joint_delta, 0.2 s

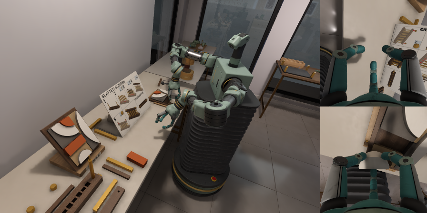R joints 98 24 -104 122 -117 92 9, 385 -61 88, 1 1 -100, -49 -87 -1, 43, tips 0 -28 146, 25 15 146, -27 16 147. L joints 107 61 -120 140 74 -91 -40, 459 298 114, 57 11 -82, 73 39 56, 47, tips 0 31 146, 27 -16 146, -27 -16 146. Torso joints 321. Base. Camera 494 1145 827, -2 -82 -57, -99 -5 11

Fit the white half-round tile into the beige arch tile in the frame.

R474550509586454525693485t500504499i494497498m507496498 L500500500499500500499501t500500500i500500500m501500500 B500500500
